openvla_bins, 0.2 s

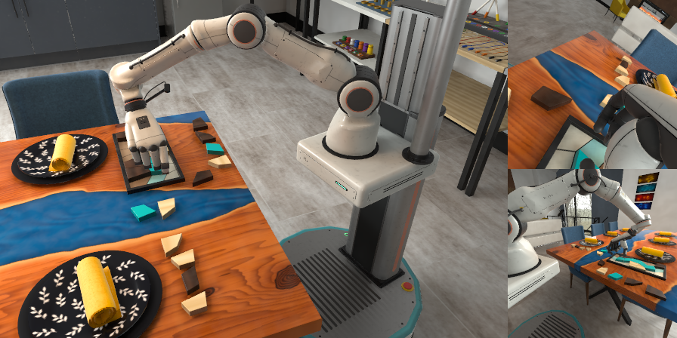R -293 -6 1333, 8 79 61, 41 54 -74, 29, tips 23 31 156, 23 102 158, 9 62 105, -14 58 93, -31 56 84. Base. Camera 798, 0 -82 -57

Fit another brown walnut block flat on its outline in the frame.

169 131 126 133 130 115 54 128 128 128 128 128 128 128 128 128 128 127 129 128 128 128 128 128 128
